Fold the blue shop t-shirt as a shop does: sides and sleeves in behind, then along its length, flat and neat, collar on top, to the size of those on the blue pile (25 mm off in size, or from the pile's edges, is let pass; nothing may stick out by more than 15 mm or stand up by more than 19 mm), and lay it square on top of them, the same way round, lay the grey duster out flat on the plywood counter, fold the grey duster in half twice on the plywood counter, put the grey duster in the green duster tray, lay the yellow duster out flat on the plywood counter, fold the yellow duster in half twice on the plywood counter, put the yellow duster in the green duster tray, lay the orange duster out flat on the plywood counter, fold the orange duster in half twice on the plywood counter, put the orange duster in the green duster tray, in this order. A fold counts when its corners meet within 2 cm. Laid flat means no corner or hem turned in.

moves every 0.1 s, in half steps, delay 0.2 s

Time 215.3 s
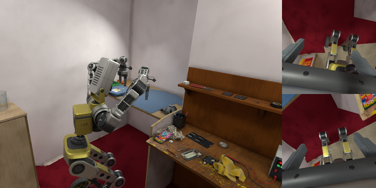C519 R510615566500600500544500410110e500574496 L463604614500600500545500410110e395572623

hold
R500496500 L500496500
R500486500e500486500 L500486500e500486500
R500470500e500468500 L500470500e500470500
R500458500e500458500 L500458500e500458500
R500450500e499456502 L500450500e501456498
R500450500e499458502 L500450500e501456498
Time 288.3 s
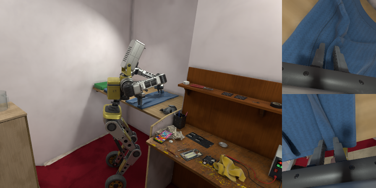C519 R506663640507600493572490431020e547582594 L569661749525587542594489468020e487594741

R481502529503500503500 L475502517501502504500
R480502531 L472502518501502504500
R483500530501500503500 L472500520
R487500529503500503500 L472500518499500504500
R493500527 L474500512501502504500
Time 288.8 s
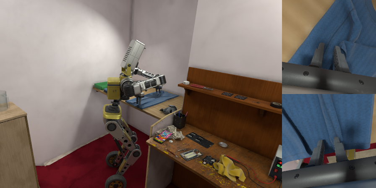C519 R501664648502600498572497431023e545585599 L562662754517589543595497468023e482595742

R498498523504500501503 L478498509501502504503
R509488518 L477484505499506504500
R518472515502500501504 L477468498495510502507
R527456514 L475448491495510502500
R530448511 L477440488496510501500
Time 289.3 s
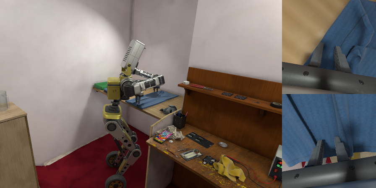C519 R501663654500600500572500431026e544586601 L556660757515589542594500466026e477595743

R521464505 L486458491497506501500
hold
hold
L499502502500500500500
hold
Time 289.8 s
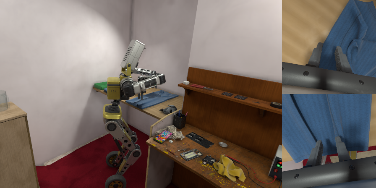C519 R506653656500600500572500431030e545583597 L551649755517591539591500459030e470594744

R501500496498500499494 L505500498500502500494
R509500475 L529502478497504497500
R516502455497500497490 L555502458496506494494e545484493
R517504445 L566502451496508494500e557480488
R517506447497500497494 L563502454494508494494
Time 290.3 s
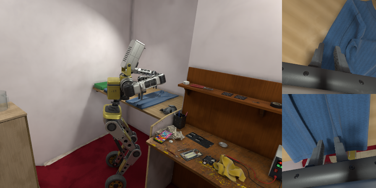C519 R507653654501600500572499431024e546582596 L553650753519591537591499458024e472594744

R515506452495500496500e512488466 L555506460494508494500
R513506458495500496496e507488473 L549506462494508494496
R511508464497500497500e506492477 L543508469494508494500
R511510468497500497493 L537510473493508491495
R509510475497500497500 L528510480493508491500
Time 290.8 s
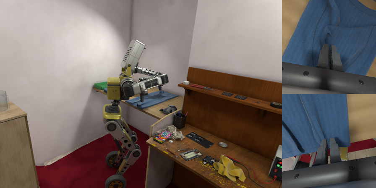C519 R511655640504600497572495431007e550580586 L569651741526591531587492452005e485591741

R505510480497500497500 L522510485494508494500
R503514484 L517516489497506497500
R502518488498500499500 L511524493
R501522492 L508530494
R500526494 L506534496
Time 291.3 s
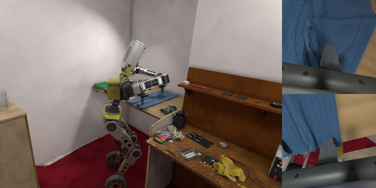C519 R513658633506600494572491431000e551580583 L577655735533591524583484447000e490593739

R501522496 L505530498
R501514498 L503522499
R497508501 L496510501
R494504506 L490504505
R487502512 L480502510e483494507
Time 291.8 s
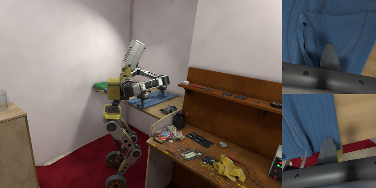C519 R513663632506600494572491431000e552582583 L578662735533591524583484447000e492595739

R483500517 L470500513
R479500522 L462500516
R477500524 L457502519
R476500525 L455500520
R476500525 L453500519
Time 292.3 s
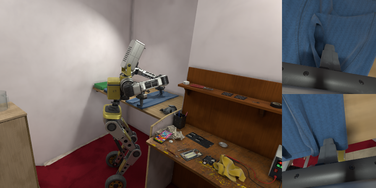C519 R509664636506600494572491431000e550583588 L572662737533591524583484447000e486595741

R479500522 L453500517
R483500519 L457500514
R486500516 L460500511
R492498512 L466498507
R503488510 L470486502
